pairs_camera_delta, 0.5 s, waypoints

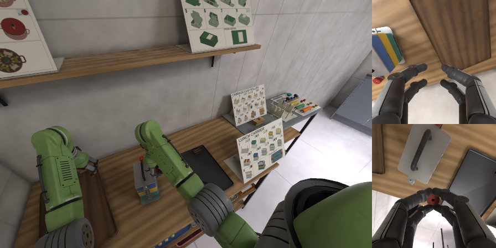R -134 223 663, 0 77 64, 64 -49 59, 0, tips 19 -9 146, 18 4 146, -18 5 146, -18 -8 146. L -456 217 639, -8 66 75, -98 7 -17, 27, tips 18 21 147, 18 -21 147, -18 -22 147, -18 22 147. Base. Camera 1688, 0 -76 -65

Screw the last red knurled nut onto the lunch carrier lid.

R: position x=+0 y=+0 z=+0 rotation rx=+0.0 ry=-0.1 rz=+0.1 thumb thumb_x=-1 thumb_y=+4 thumb_z=-2 index index_x=+0 index_y=-7 index_z=-3 middle middle_x=+0 middle_y=-6 middle_z=-2 ring ring_x=+0 ring_y=+7 ring_z=-3 | L: position x=+0 y=+0 z=+0 rotation rx=+0.0 ry=+0.0 rz=+0.1 grip=+1 thumb thumb_x=+0 thumb_y=+1 thumb_z=+0 index index_x=+0 index_y=+0 index_z=+0 middle middle_x=+0 middle_y=+0 middle_z=+0 ring ring_x=+0 ring_y=+0 ring_z=+0 | base forward=+17 left=+14 turn_left=+9.6
